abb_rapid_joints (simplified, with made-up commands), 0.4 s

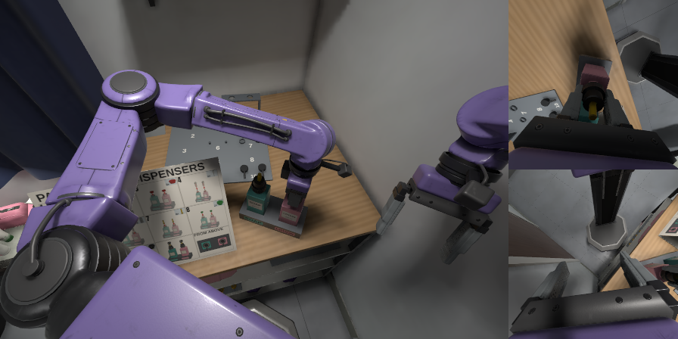R joints 162 -4 14 109 35 -96 41, 362 -146 312, -48 0 -88, 0 100 0, 94. L joints 96 35 78 111 -59 -96 -159, 436 77 167, 0 0 -100, -99 -12 0, 39. Torso joints 774. Base. Head 28 54. Camera 115 34 700, 52 27 -81, 46 -89 0
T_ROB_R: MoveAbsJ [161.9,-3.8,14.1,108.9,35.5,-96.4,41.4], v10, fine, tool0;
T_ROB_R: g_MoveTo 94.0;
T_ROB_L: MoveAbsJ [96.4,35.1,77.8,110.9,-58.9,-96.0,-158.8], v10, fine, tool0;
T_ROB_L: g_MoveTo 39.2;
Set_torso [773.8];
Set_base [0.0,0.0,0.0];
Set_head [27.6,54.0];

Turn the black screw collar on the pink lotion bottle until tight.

T_ROB_L: MoveAbsJ [96.5,35.1,77.7,110.9,-58.9,-95.9,-158.5], v10, fine, tool0;
T_ROB_L: g_MoveTo 49.2;
Set_base [-0.1,-0.1,0.0];
